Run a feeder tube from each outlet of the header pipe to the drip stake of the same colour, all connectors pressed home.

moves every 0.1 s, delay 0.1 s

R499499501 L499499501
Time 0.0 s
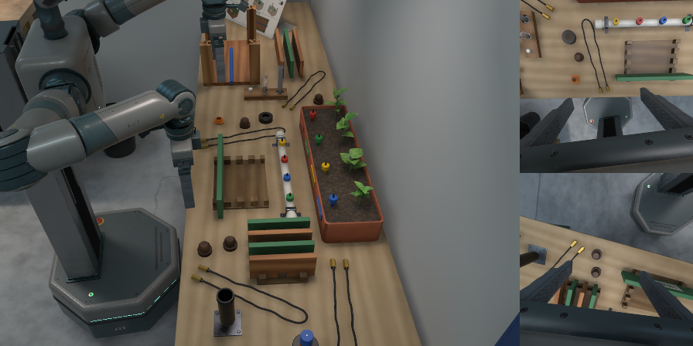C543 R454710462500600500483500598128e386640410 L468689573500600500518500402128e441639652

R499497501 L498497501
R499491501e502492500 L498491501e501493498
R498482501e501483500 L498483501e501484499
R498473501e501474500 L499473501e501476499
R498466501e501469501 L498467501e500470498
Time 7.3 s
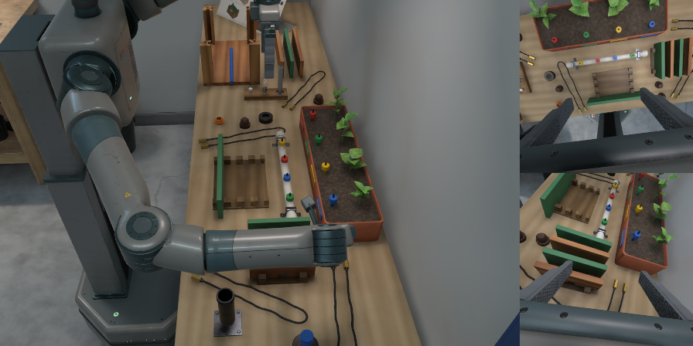C543 R537723434502573568599487511128e450669390 L506661533500600500506500400128e488612614

R532497518498509508500e537491523
R529495515497508507500e532490522
R525493513497507506500e531489521
R521493511497506504500e527491518
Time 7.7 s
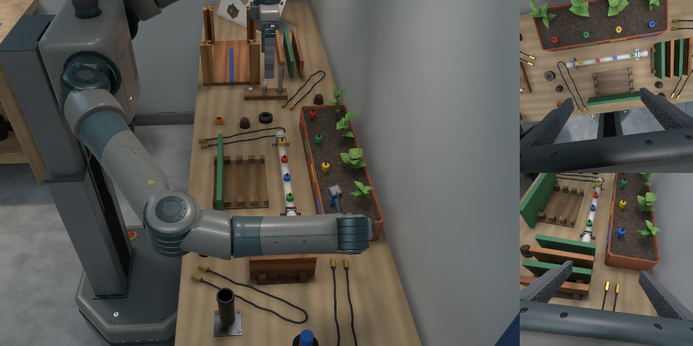C543 R546723439501574567600495503128e458667395 L506661533500600500506500400128e488612614

R517493509498505503500e521490515
R513494507498504502500
R509495505498503502500
R505496503
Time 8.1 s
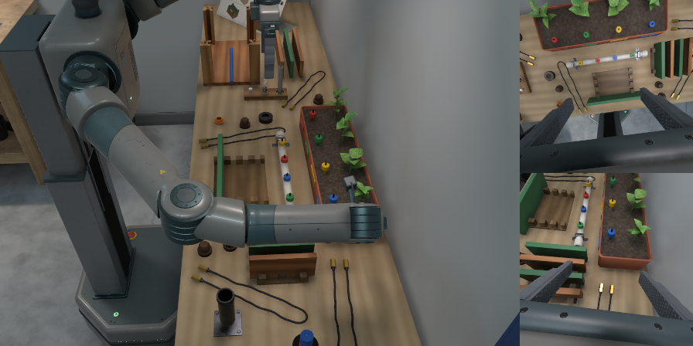C543 R552721441502576565600499498128e464663399 L506661533500600500506500400128e488612614

R502498502
hold
hold
hold
hold
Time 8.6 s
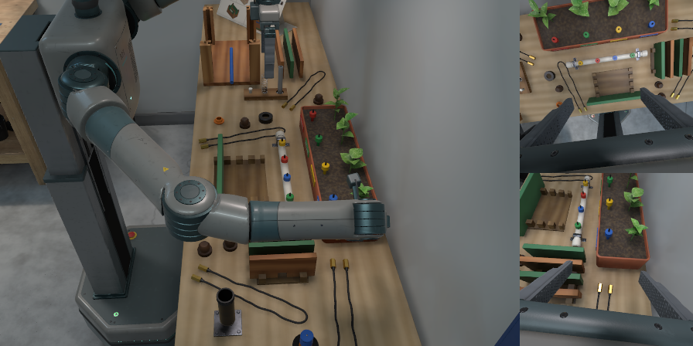C543 R553721442502577564600500497128e466662400 L506661533500600500506500400128e488612614

hold
R497497502
R497497503
hold
hold
R498498501
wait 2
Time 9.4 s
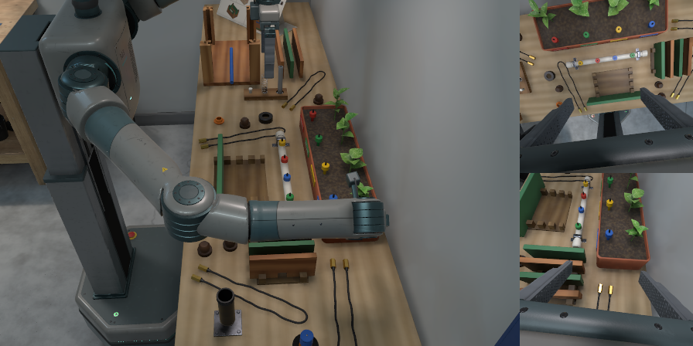C543 R553720442502577564600500497128e466662400 L506661533500600500506500400128e488612614

R498507501499500500484
R498517501498500500460
R499532501497500500460
R499544500496501500460
R499553500495501499460
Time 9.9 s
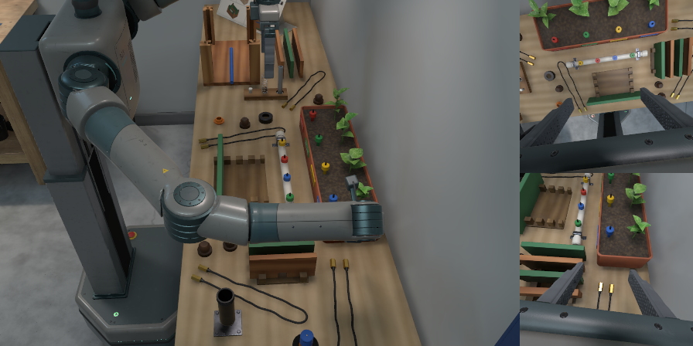C543 R553725442502578563600500497086e466664400 L506661533500600500506500400128e488612614

R498559500495500499472e507522511
R498557500496500499500
R499552500497500500500
R499541501
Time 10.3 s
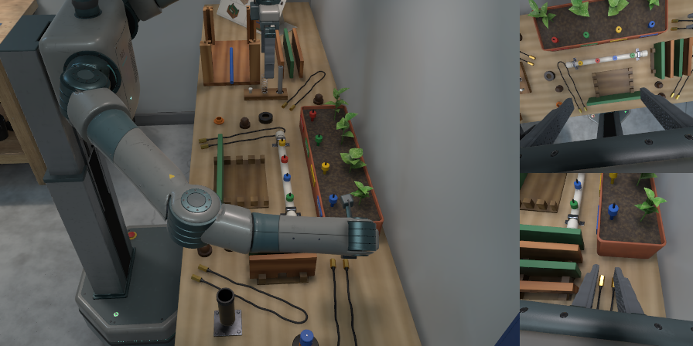C543 R553745442502581559600500496029e468672404 L506661533500600500506500400128e488612614

R499530501
R499517501
hold
hold
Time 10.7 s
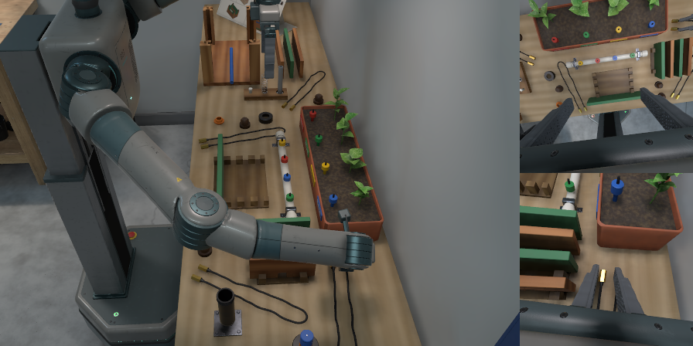C543 R553755442502581558600500496029e469677406 L506661533500600500506500400128e488612614

hold
hold
R497503501499501500500
R496508501
R495514500
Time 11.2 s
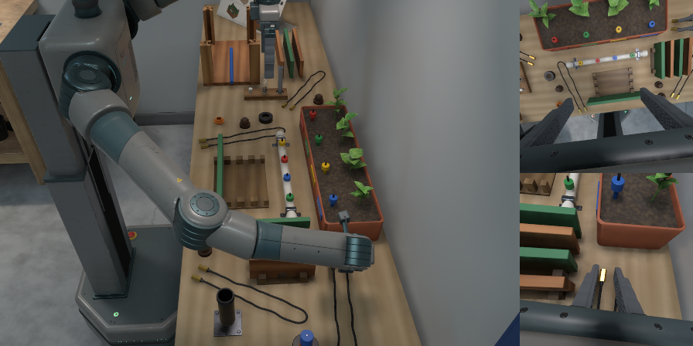C543 R553756442503582558600500496029e469677406 L506661533500600500506500400128e488612614

R495517500
R496517501
R497515501
R498512501
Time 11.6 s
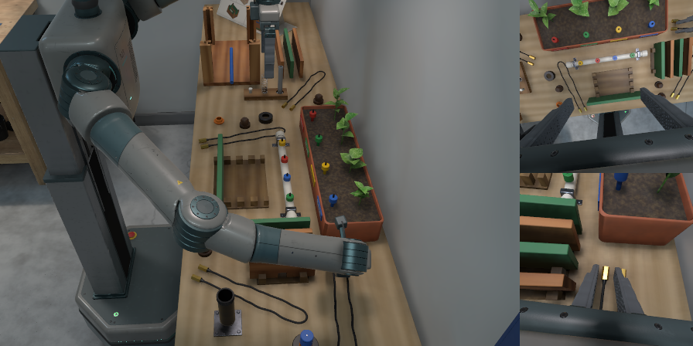C543 R552762442503582557600500495029e468680407 L506661533500600500506500400128e488612614

R498509501
R499505502
hold
hold
